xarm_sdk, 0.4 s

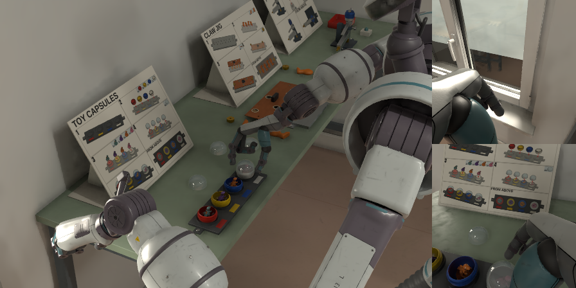R 548 -206 53, 4 49 -87, 100 -7 0, 42, tips 22 15 153, 22 101 154, 9 54 85. L 716 401 137, 30 -39 -87, -79 -62 0, 40, tips 22 -17 153, 22 -99 155, 8 -54 92. Camera -48 1286 1113, 36 -77 -53, -91 -42 -1
right.set_servo_cartesian([547.8, -206.5, 53.0, 179.7, -29.2, 86.2])
right.set_gripper_position(300)
right.move_thumb(21.6, 15.1, 153.1)
right.move_index(21.6, 101.2, 154.3)
right.move_middle(8.6, 53.9, 85.5)
left.set_servo_cartesian([715.6, 400.8, 136.6, 179.7, -29.8, -51.8])
left.set_gripper_position(284)
left.move_thumb(21.6, -16.6, 153.3)
left.move_index(21.6, -99.5, 154.8)
left.move_middle(8.5, -54.1, 92.5)

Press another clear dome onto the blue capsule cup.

right.set_servo_cartesian([546.7, -211.4, 63.9, 179.7, -29.2, 86.2])
right.set_gripper_position(303)
right.move_thumb(21.7, 14.8, 153.1)
right.move_index(21.6, 102.0, 154.1)
right.move_middle(8.6, 53.9, 92.5)
left.set_servo_cartesian([715.5, 401.0, 136.5, 179.7, -29.7, -51.8])
left.set_gripper_position(283)
left.move_thumb(21.6, -16.7, 153.3)
left.move_index(21.6, -99.3, 154.8)
left.move_middle(8.5, -54.6, 91.8)
